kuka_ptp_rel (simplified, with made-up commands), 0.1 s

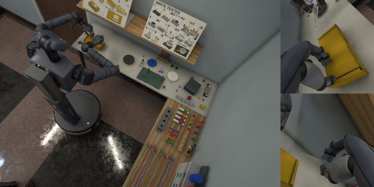R joints 51 19 -70 122 -20 -105 58, 537 -54 947, 58 -24 -78, 80 3 59, 12, tips 16 33 122, 23 60 124, 6 61 123, -10 40 60, -21 40 54. L joints 67 37 -63 81 97 -70 -53, 585 119 881, 8 -4 -100, -5 100 -5, 29, tips 15 -24 124, 24 -69 126, 6 -68 125, -10 -40 66, -21 -39 60. Torso joints 627. Base. Camera -409 -750 2324, 42 9 -90, 44 -89 12

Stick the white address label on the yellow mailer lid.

R: PTP_REL {A1 -0.06, A2 -4.37, A3 -3.46, A4 -5.56, A5 -5.87, A6 -1.49, A7 1.65}
R: GRIP(5.2)
R: SET_thumb({thumb_x 0.0, thumb_y 1.2, thumb_z 0.0})
R: SET_index({index_x -0.1, index_y -1.3, index_z 0.1})
R: SET_middle({middle_x 0.0, middle_y -1.5, middle_z 0.1})
L: PTP_REL {A1 0.08, A2 0.04, A3 0.04, A4 0.03, A5 0.07, A6 -0.08, A7 0.03}
L: GRIP(28.7)
SET_torso({t1 -1.1})
